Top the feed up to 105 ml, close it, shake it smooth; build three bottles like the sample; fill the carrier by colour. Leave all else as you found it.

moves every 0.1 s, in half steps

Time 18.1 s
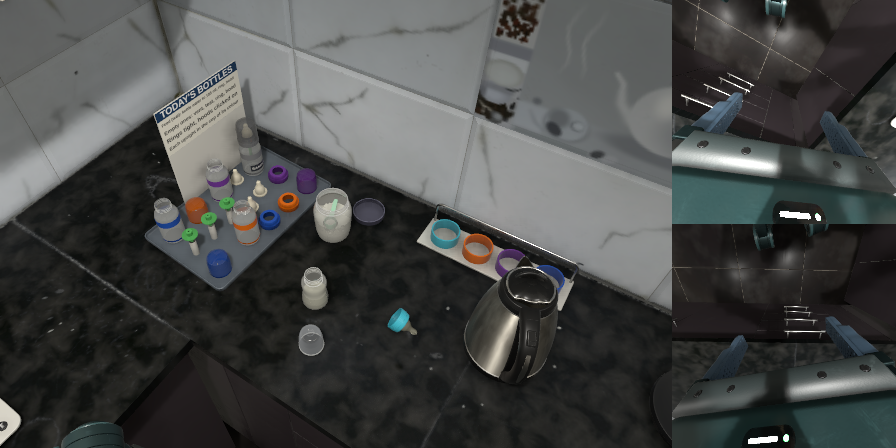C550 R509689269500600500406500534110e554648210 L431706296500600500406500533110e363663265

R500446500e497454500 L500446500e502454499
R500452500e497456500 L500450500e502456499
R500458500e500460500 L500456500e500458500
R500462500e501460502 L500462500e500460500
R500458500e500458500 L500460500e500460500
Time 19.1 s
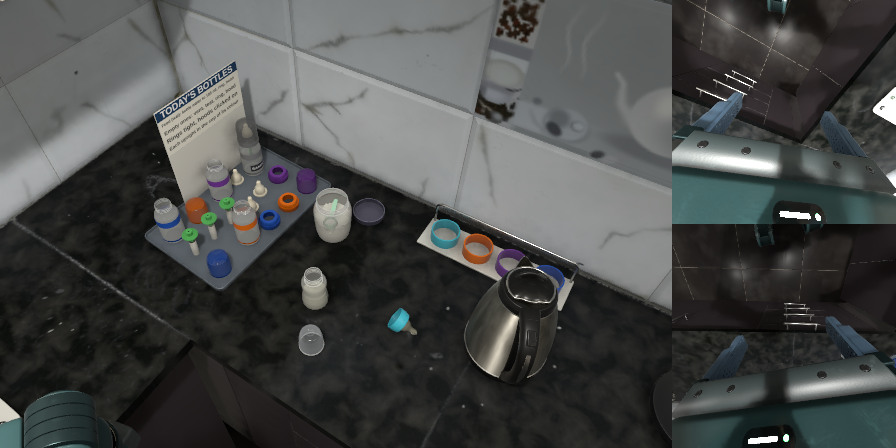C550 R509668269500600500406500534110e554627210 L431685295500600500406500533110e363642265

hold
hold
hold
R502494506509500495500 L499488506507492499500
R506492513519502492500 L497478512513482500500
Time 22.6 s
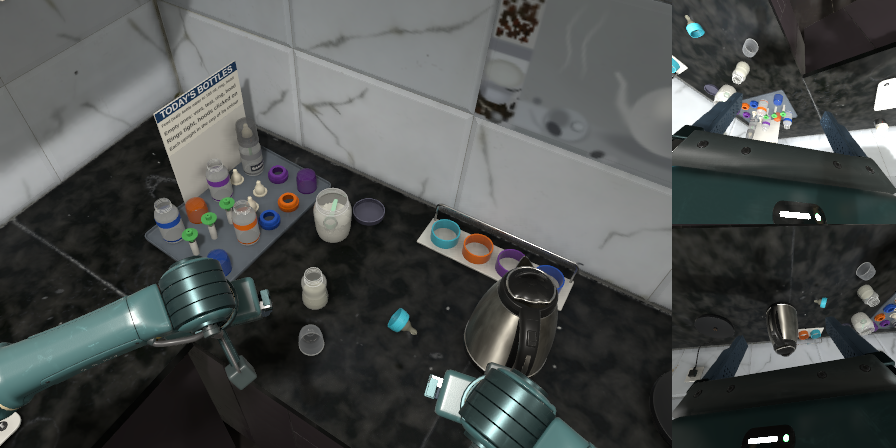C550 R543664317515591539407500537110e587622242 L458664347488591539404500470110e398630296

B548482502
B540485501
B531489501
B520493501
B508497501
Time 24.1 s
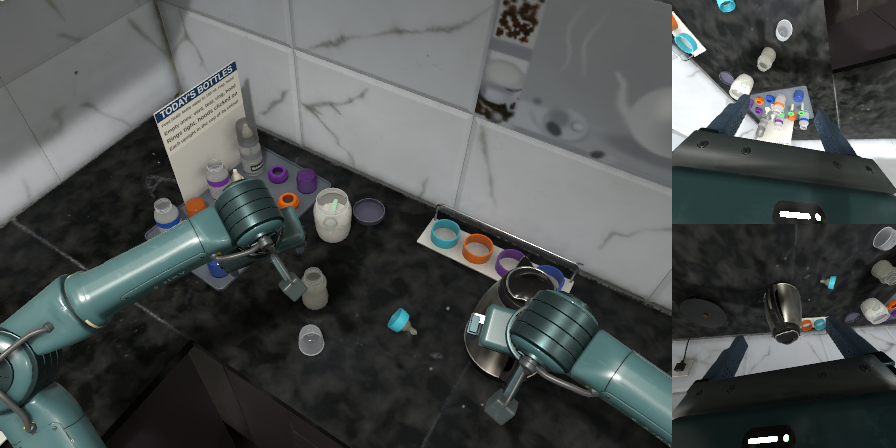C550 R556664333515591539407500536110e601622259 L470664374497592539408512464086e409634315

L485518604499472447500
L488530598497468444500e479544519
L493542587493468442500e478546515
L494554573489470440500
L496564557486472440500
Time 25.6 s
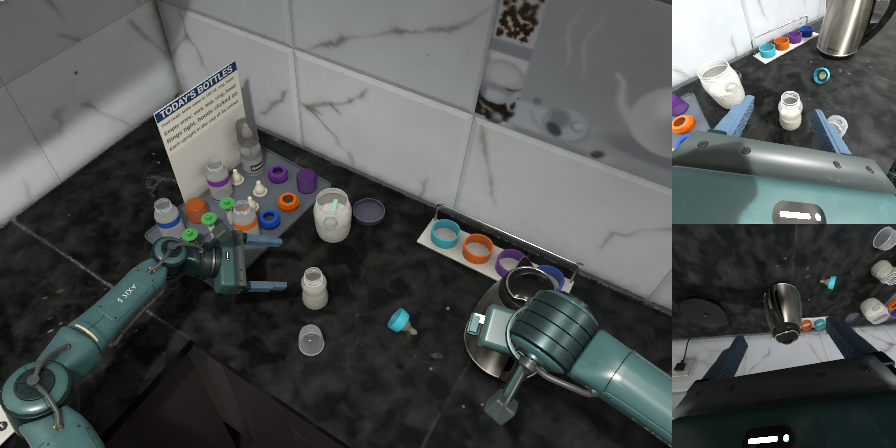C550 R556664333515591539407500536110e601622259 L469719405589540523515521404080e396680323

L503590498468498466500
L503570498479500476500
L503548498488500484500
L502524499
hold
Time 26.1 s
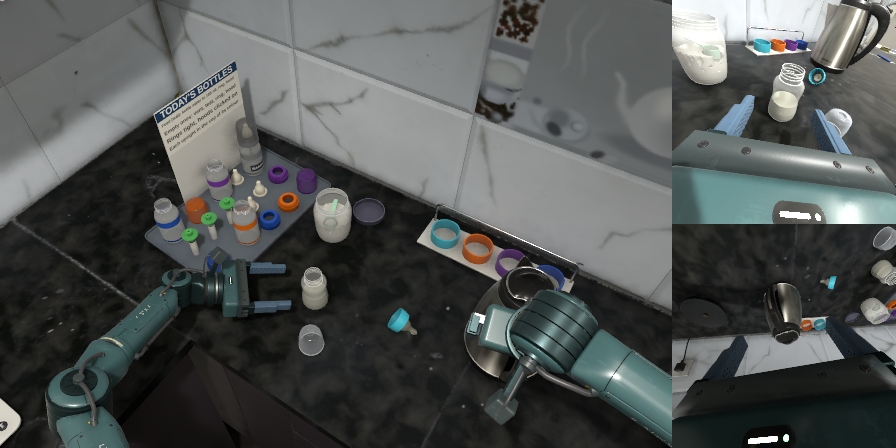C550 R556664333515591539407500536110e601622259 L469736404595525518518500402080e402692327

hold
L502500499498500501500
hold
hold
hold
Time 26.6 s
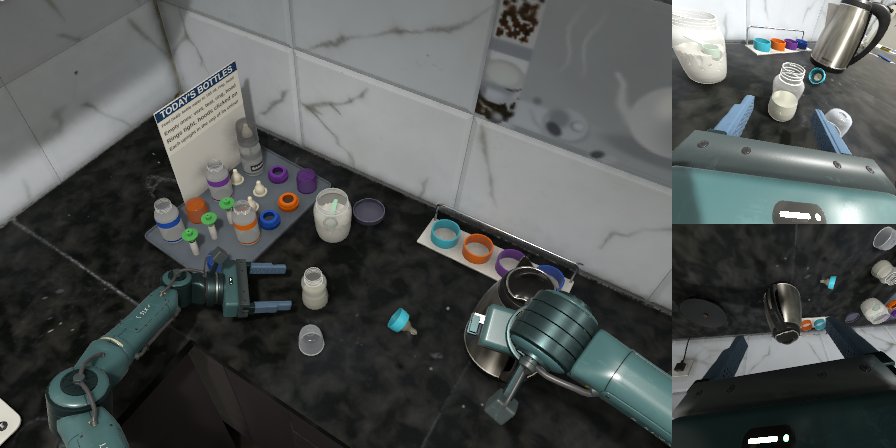C550 R556664333515591539407500536110e601622259 L469736404595526518518500402080e402692327

L521504501
L545510502
L557514504e525504519
L552514508
L545510508
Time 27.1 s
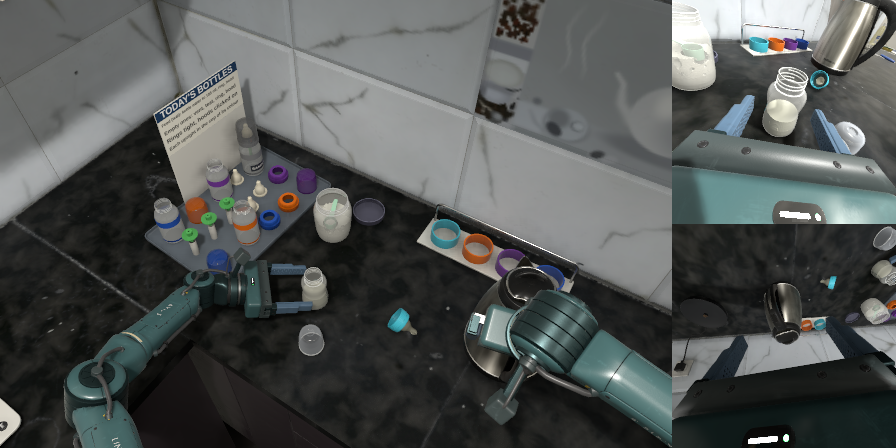C550 R556664333515591539407500536110e601622259 L481738406595526517518500402080e407693330

L538510506
L524506504
hold
hold
L500500500500500500492
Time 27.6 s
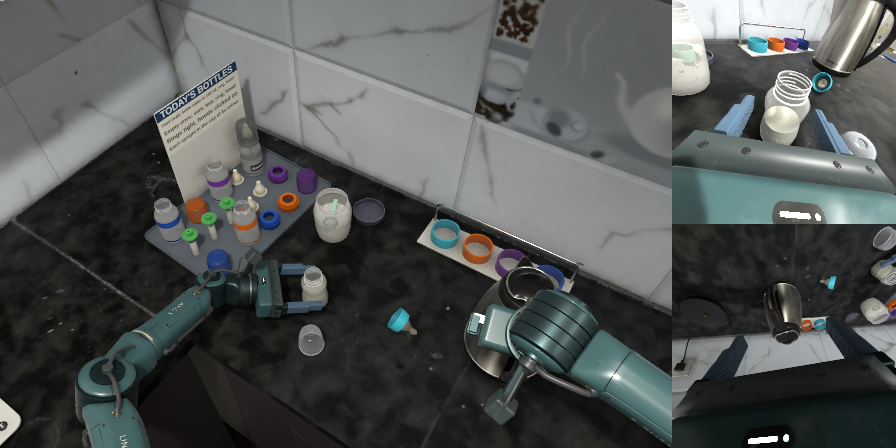C550 R556664333515591539407500536110e601622259 L485739406595526518518500402080e410695332

hold
L500500500
L500500500500500500492
hold
L500500500500500500492
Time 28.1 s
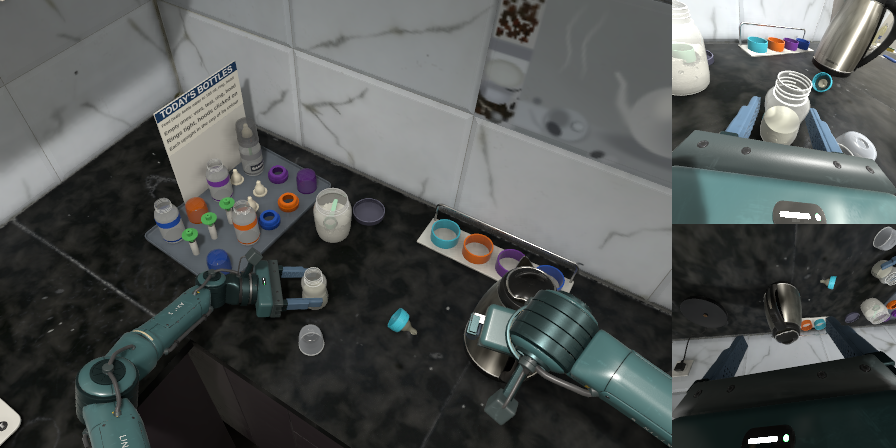C550 R556664333515591539407500536110e601622259 L485739406595526518518500402059e410695332

hold
L500500500500500500492
hold
L500500500500500500492
hold
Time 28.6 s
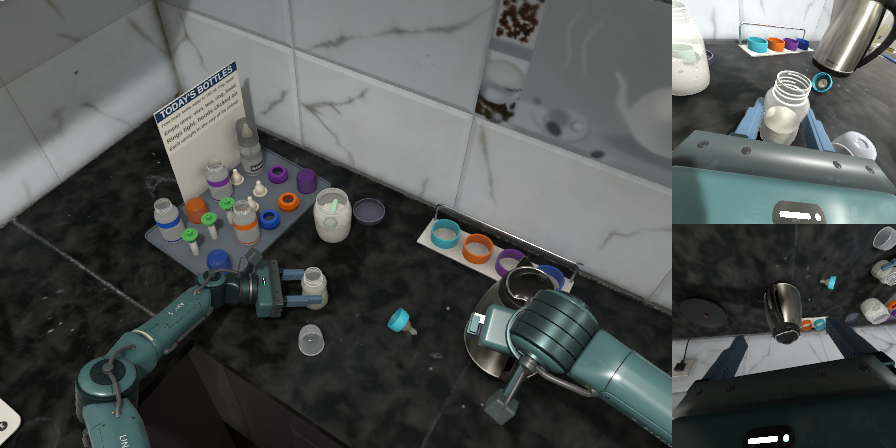C550 R556664333515591539407500536110e601622259 L485739406595526518518500402050e410695332

L500500500500500500492
hold
hold
R515512506503510513460
R531526511505522526460
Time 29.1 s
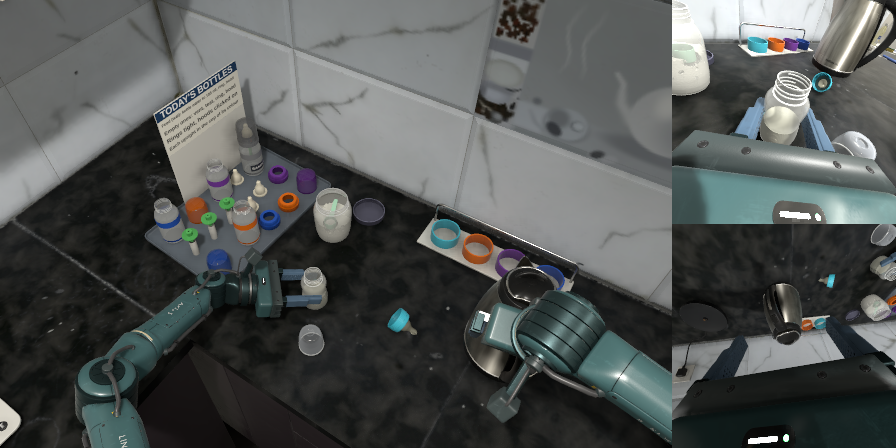C550 R558666334511591540409493541106e602623259 L485739406595526518518500402050e410695332

R545536515507534538460 L500500500
R544538517506542546460
R541536516502544552460e553542476
R538532516501544553460
R536530513498544552460
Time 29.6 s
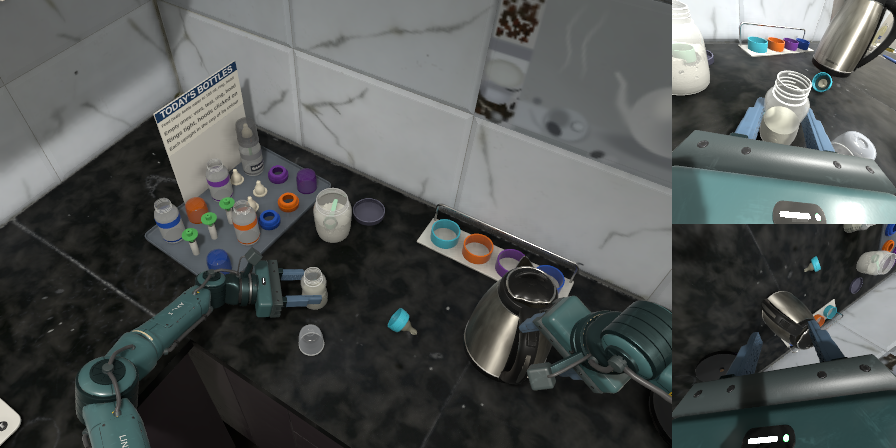C550 R569675339486589543443458570061e616634253 L485739406595526518518500402050e410694332

R533530512494544553460
R533526512489544554460
R531524511487542554460
R529524510484540554462
R529524510481540553500e520534487
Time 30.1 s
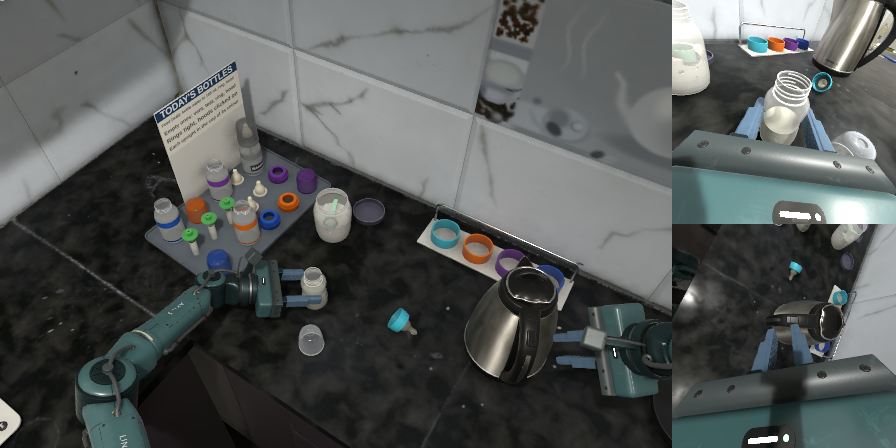C550 R577682342460581543499453588016e626647249 L485739406595526518518500402050e410694332

R529522510478538553500
R529522510475536553500
R529522510472534552500
R529520510470534552500
R526520510464530551500
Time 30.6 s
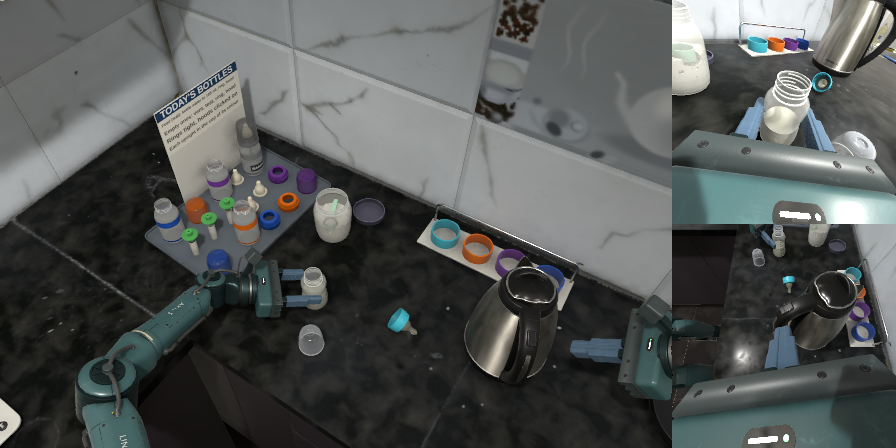C550 R585688345437566541545488589000e630656248 L485739406595526518518500402050e410695332

R526522510461528551500
R526524510460526549500
R525524509460524549500e500520520
R525526509457520549500
R524528511454518549500
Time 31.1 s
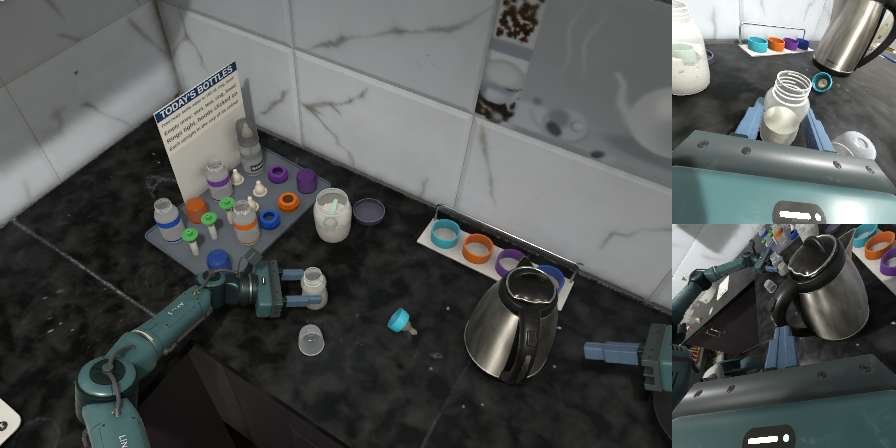C550 R592694347418546534555545570000e630663253 L485739406595526518518500402050e410694332

R523532513450516547500
R520532512449512545500
R514536512449510545500
R510540513448508544500
R501544514447504542500
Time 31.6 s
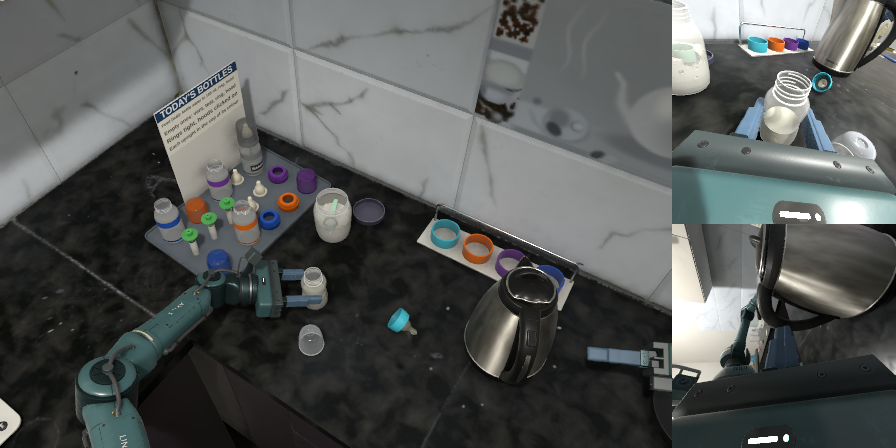C550 R597704351406523525531590532000e627674265 L485739406595526518518500402050e410694332

R491546515445500541500
R477548513446498538500e466552557
R467546510449496535500e465548546
R463536509460496527500
R468528505472496519500
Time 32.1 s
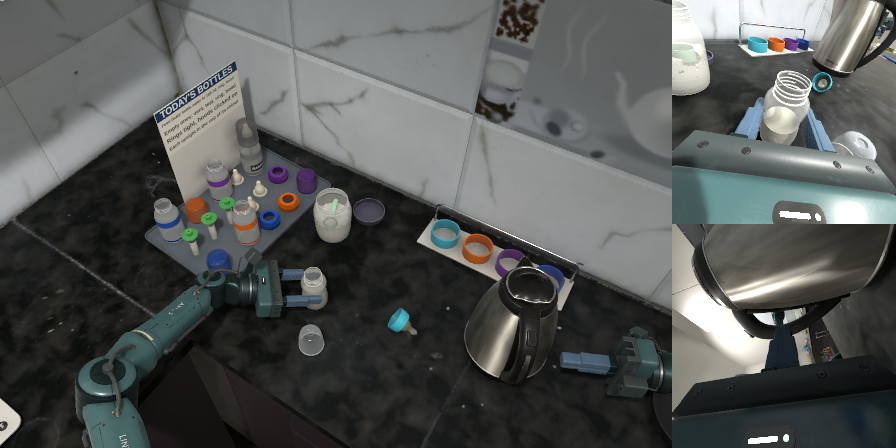C550 R590715354401502517500599489000e619687278 L485739406595526518518500402050e410694332

R482514504485498510500
hold
R500498500500500500500
hold
hold
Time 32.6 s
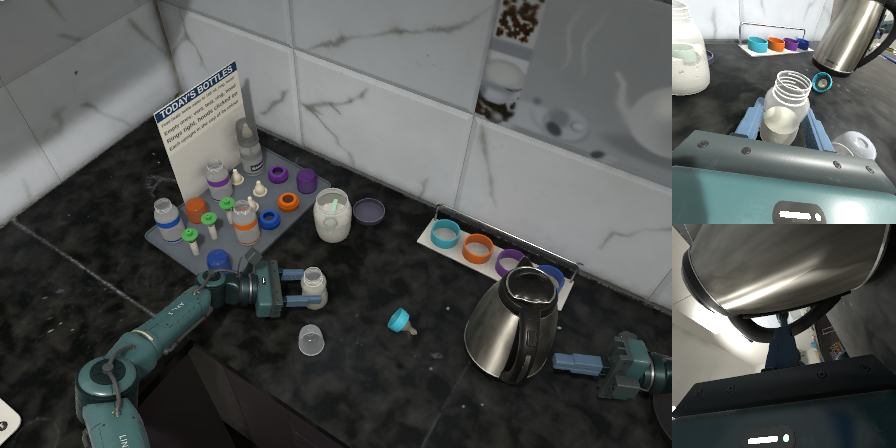C550 R588716354401500516497599484000e617689280 L485739406595526518518500402050e410694332

R482490499502506499500
R462482500502512499500
R451484503500510500500
R452492507500506500500
R455498510
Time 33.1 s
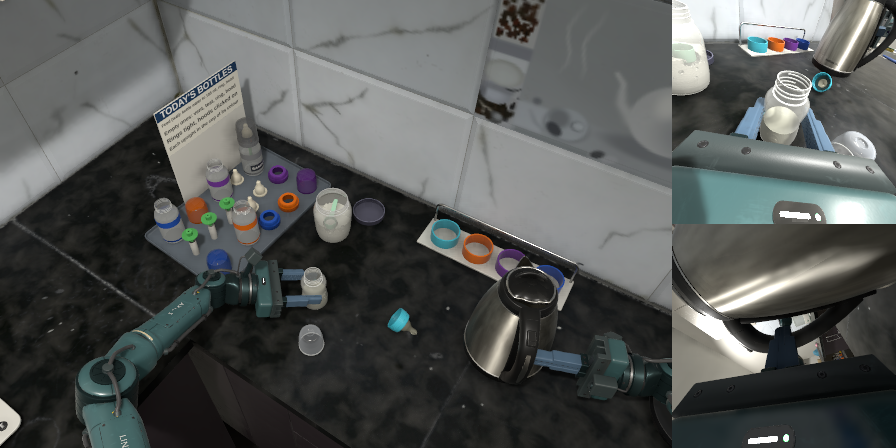C550 R578713355403500523497599485000e622685274 L485739406595526517518500402050e410694332

R457498511e495490509
R459500509
R463500509
R478502505
R491500502500500500540
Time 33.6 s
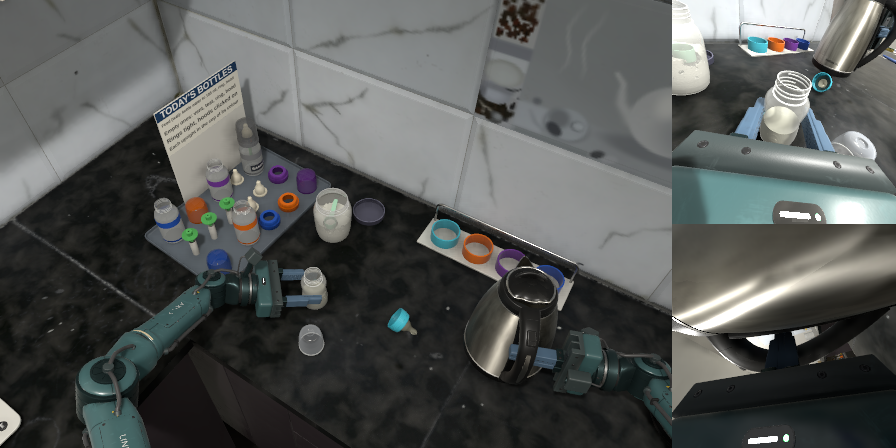C550 R569713357403500523497599485000e621683276 L485739406595526518518500402050e410694332

R498500501500500500540
R501500502500500500540
R502502503500500500540
R501502504500500500540
R500500503500500500540
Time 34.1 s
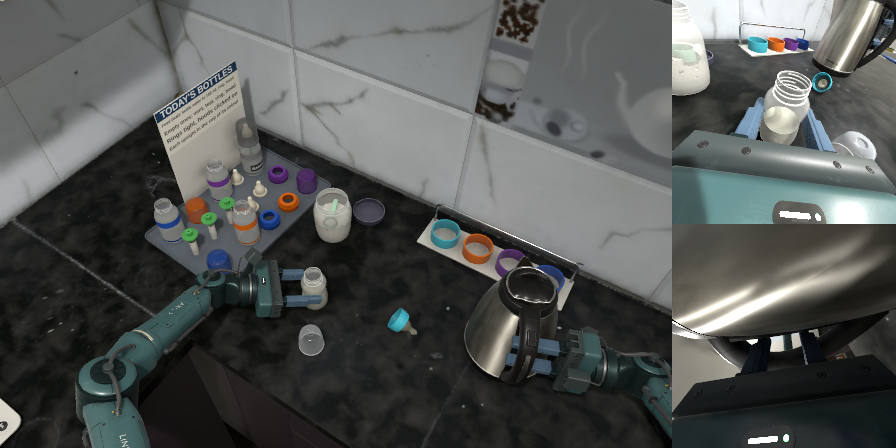C550 R569714358403500523497599485043e621684276 L485739406595526518518500402050e410694332

R501500502500500500540
R500494500501500502540
R500492500503500500540
R500490500504500499540
R500496500503500498540
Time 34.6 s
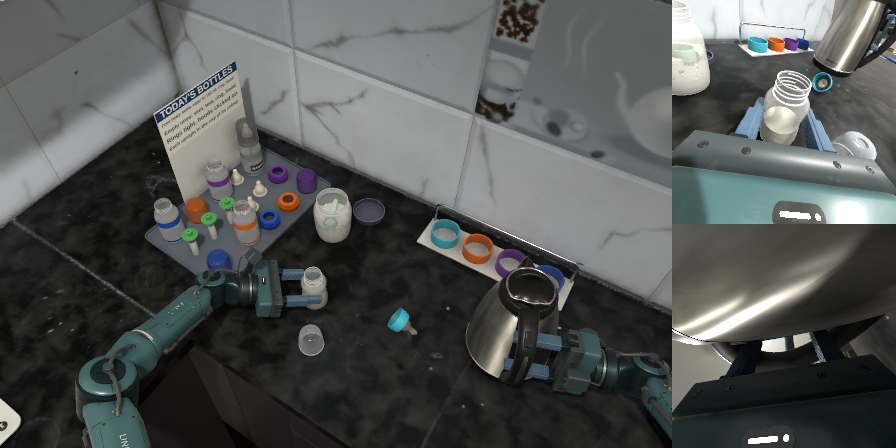C550 R569714358403499522495598483065e620684277 L485739406595526518518500402050e410694332

R500496500505500496540
R500496500505500496540
R500496500505500496540
R500496500505500496540
R500496500505500496540
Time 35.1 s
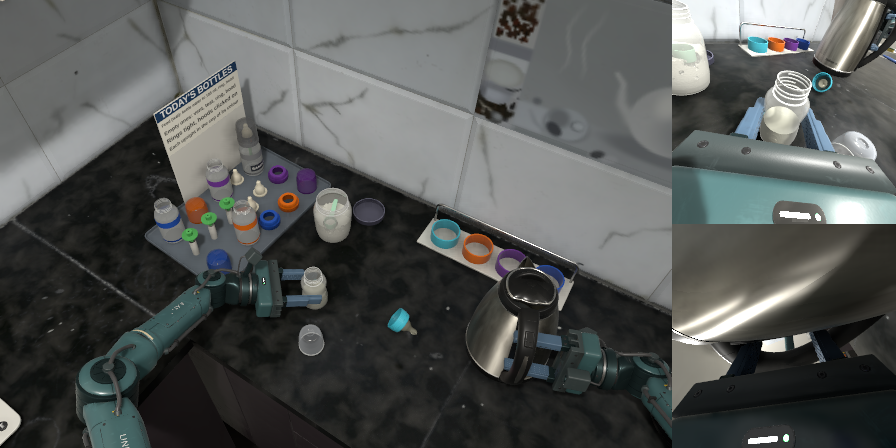C550 R569714358403499522495598483065e620684277 L485739406595526518518500402050e410694332

R500496500505500496540
R500496500505500496540
R500496500505500496540
R500492500505500496540 L500496500
R499472498503500498540 L499478498
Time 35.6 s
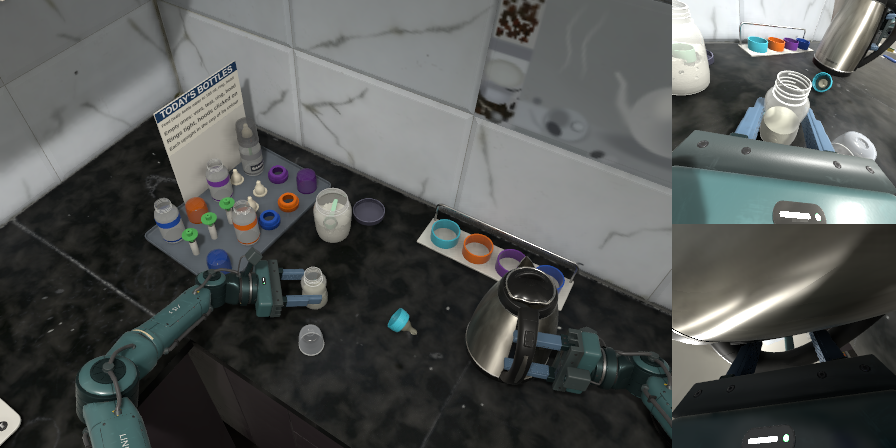C550 R569714358402500522496598482065e620684277 L485739406595526517518500402050e410694332

R495450497503500498540 L502456496500502500500
R480436488500498500540 L514446486502506499500
R460442478494496502540 L527452473502512499500
R437458468486494501540 L546466461500518500500
R423468461481492502540e504462489 L560478450500522500500
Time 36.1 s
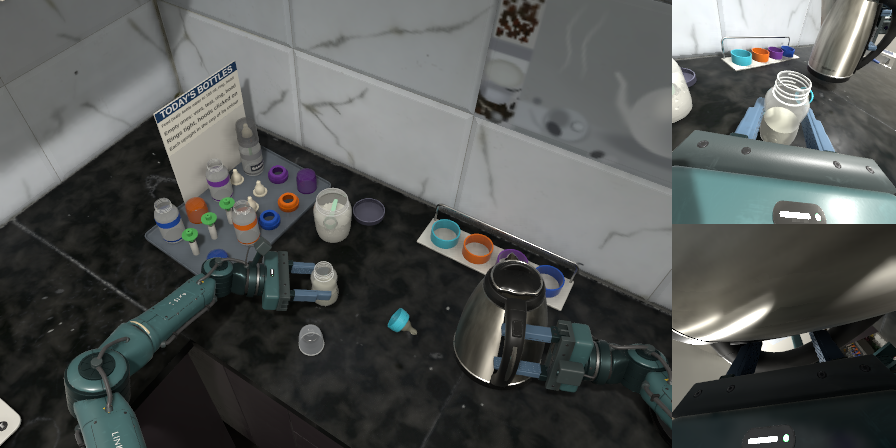C550 R559702353402502519496595468065e623676273 L493728400596526508508500400050e408689332

R417472456475490504540 L568484441500524500500
R415474457472488504540 L568484441500526500500e526486517
R418472458472488504540 L570482440502528499500
R421474458472490504540 L568484441502526499500
R421476458471490505540 L562486446500522500500
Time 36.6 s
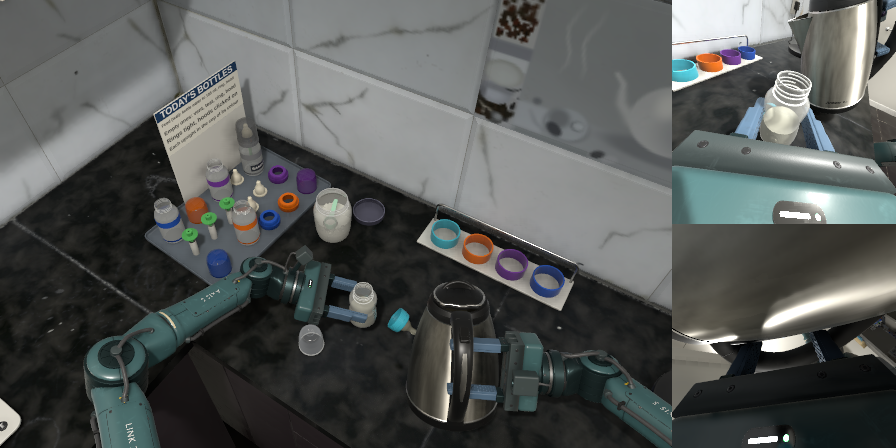C550 R537697342400503508497579439065e622668273 L511725385595526485484500401050e415687336

R420476456471490505540 L554486455500518500500
R421474458474490505540 L541490465500512500500
R422474460475490504540e479478519 L529492475500506500500
R427476463480492503540 L514494486
R436480467484494502540 L503498495
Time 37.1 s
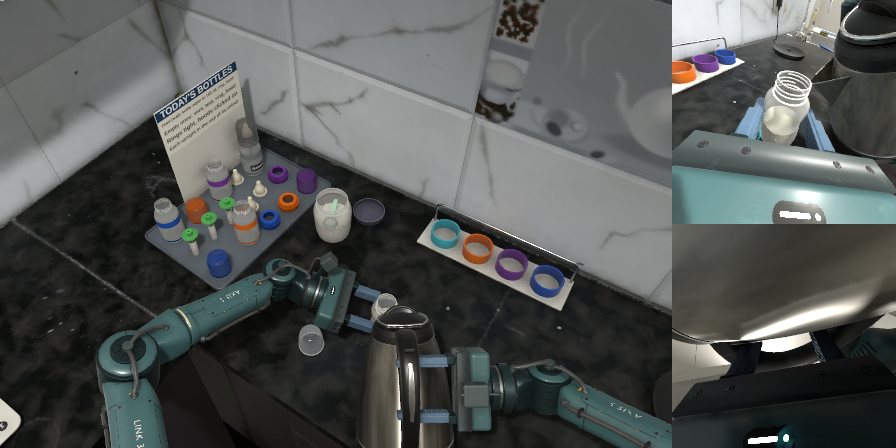C550 R516692331400500500500560420065e617663278 L520723378594526478477500403050e419686338

R451482473491496502540
R464486480494496499540
R483490491498498501540
R495492497501500502540
R500496497501500502540
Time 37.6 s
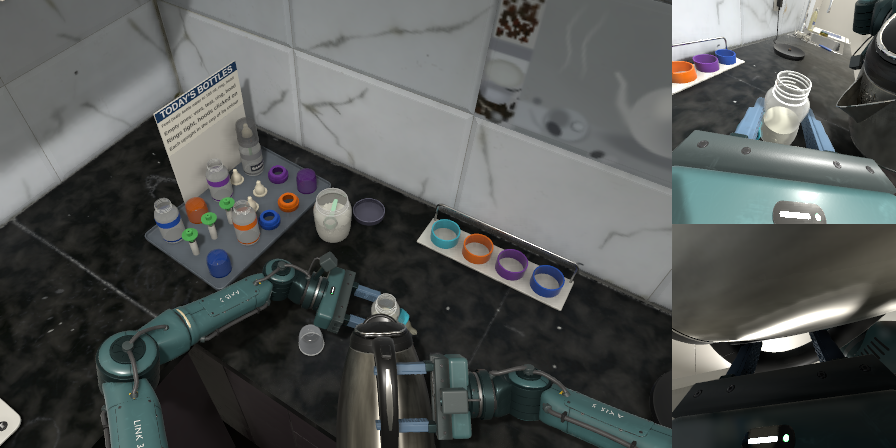C550 R510691328400499498502556417065e615662281 L520723378594526478477500403050e419686338

R502494499503500500540
R500494500503500500540
R500494500501500502540
R500496497501500502540
R500496497500500500540
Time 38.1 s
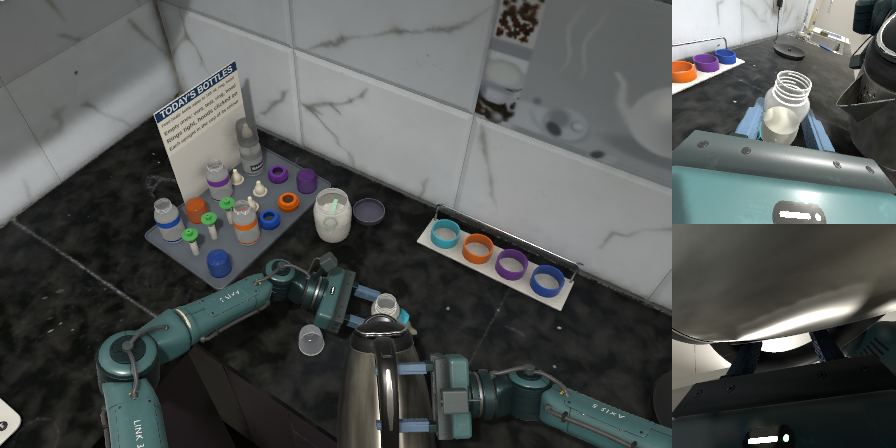C550 R510691328400500498502557418065e615662281 L520723378594526478477500403050e419686338

R499494498500500500540
R499494498501500502540
R499494498501500502540
R502494499501500502540
R500494500501500502540
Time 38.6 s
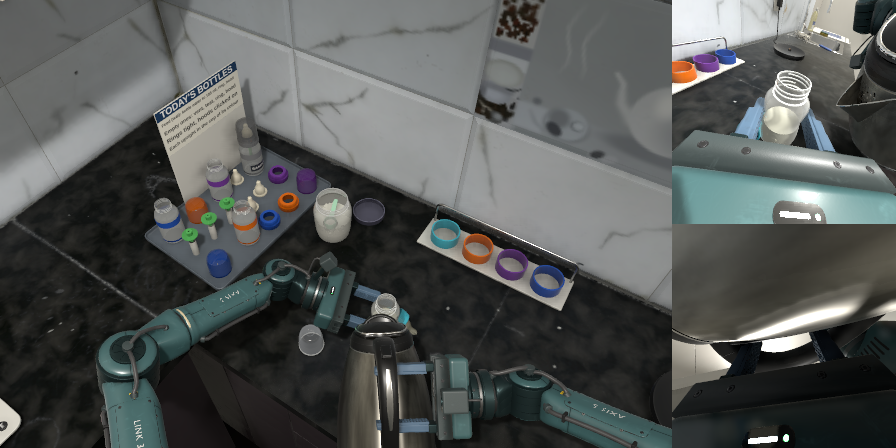C550 R510691328400500498502556417065e615662280 L520723378594526478477500403050e419686338

R500494500503500500540
R499494498503500500540
R500494497501500502540
R500494497501500502540 L500498497
R499494498501500502540
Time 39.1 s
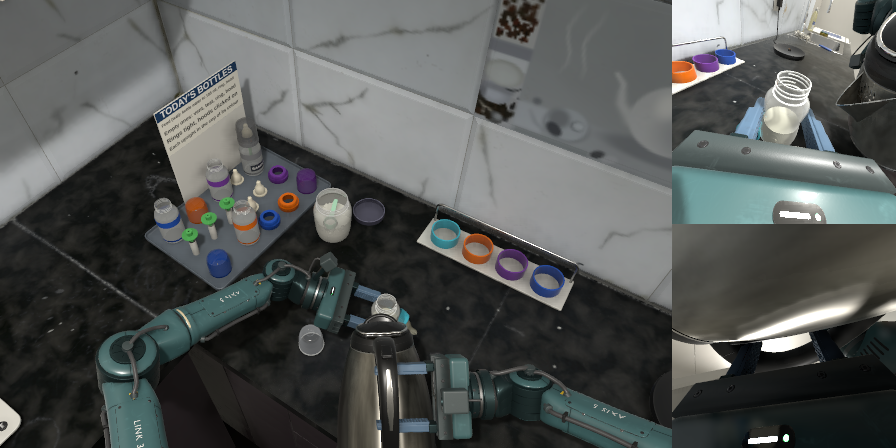C550 R510691328400500498502557418065e615662280 L520723378594526478477500403050e419686338

R499494498501500502540
R499496498500500500540 L499498498
R502496499500500500540
R500494497501500502540
R500494500501500502540
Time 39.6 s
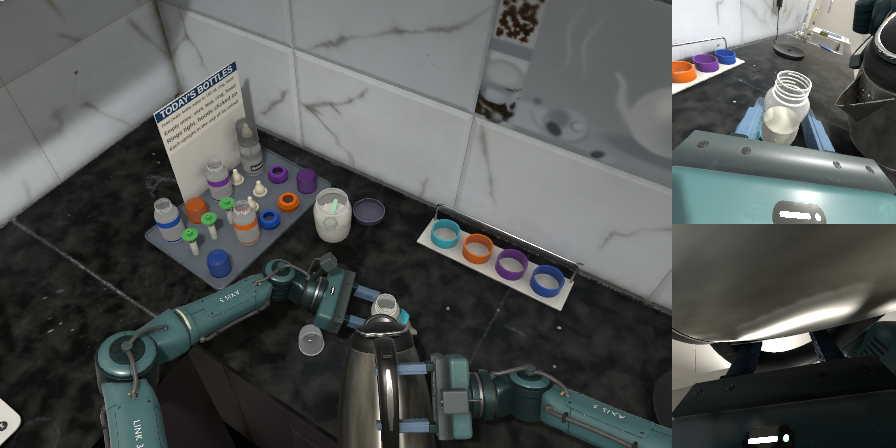C550 R510691327400500498502556417065e615662280 L520723378594526478477500403050e419686338

R499494498501500502540
R499494498501500502540
R499494498501500502540
R500494500503500500540
R502496499503500500540
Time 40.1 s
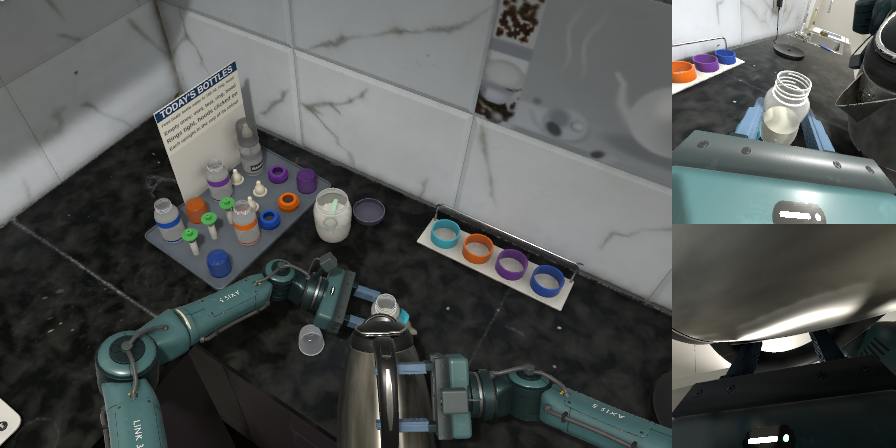C550 R510691328400500498502557418065e615663281 L520723378594526478477500403050e419686338

R500494497501500502540
R500494497500500500540
R499494498500500500540
R500494500501500502540
R499494498501500502540
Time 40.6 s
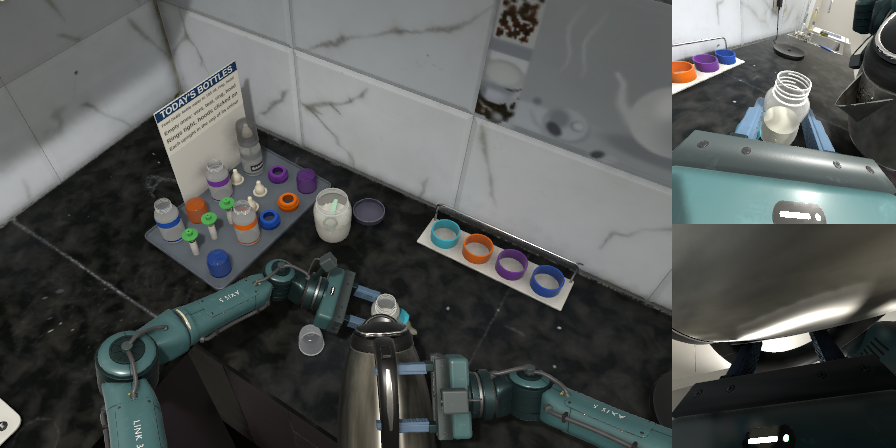C550 R510691328400500498502556417065e615662280 L520723378594526478477500403050e419686338

R499494498501500502540
R499494498501500502540
R500494500501500502540
R502494499501500502540
R500496497501500502540
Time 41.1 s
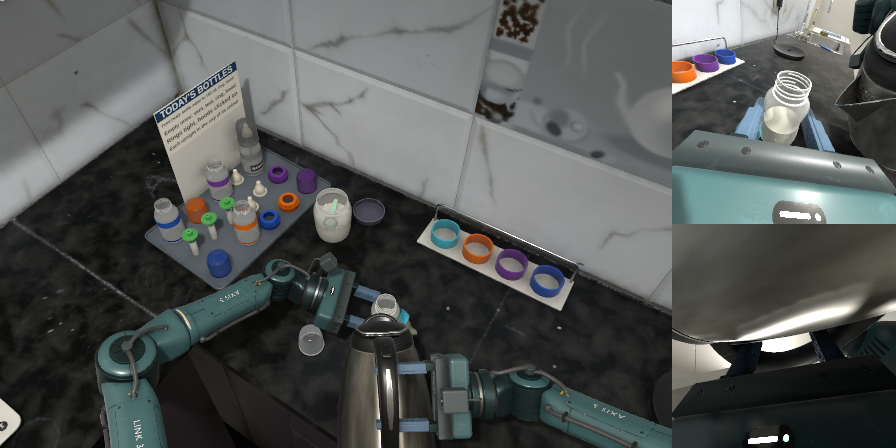C550 R510691328400499498502556417065e615663280 L520723378594526478477500403050e419686338

R500496497501500502540
R499494498501500502540
R499494498502500499540
R499494498502500499540
R500494500501500502540
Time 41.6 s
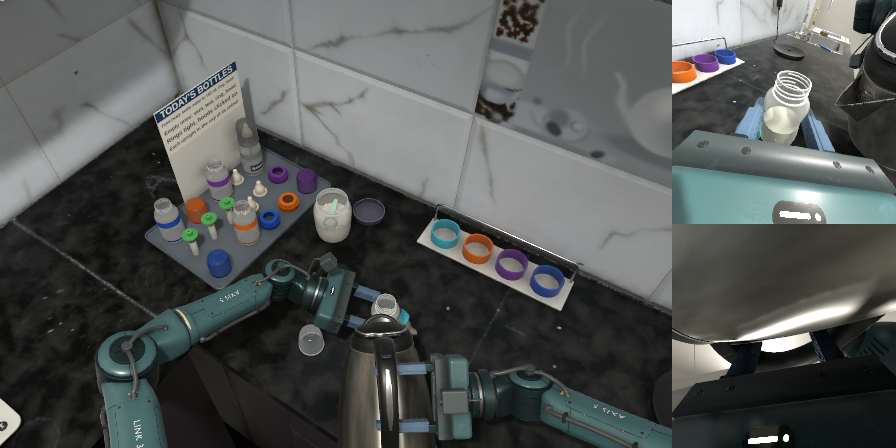C550 R510691328400500498502556417065e615662280 L520723378594526478477500403050e419686338

R500494500501500502540
R500494500501500502540
R500494497501500502540
R500494497501500502540
R499494498501500502540
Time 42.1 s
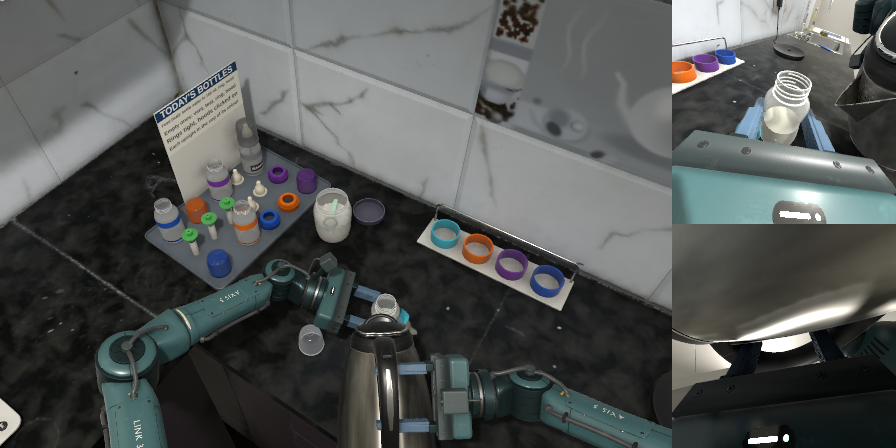C550 R510691328400500498502556417065e615663280 L520723378594526478477500403050e419686338

R499494498501500502540
R499494498501500502540
R500496497500500500540
R502496499500500500540
R500494500501500502540
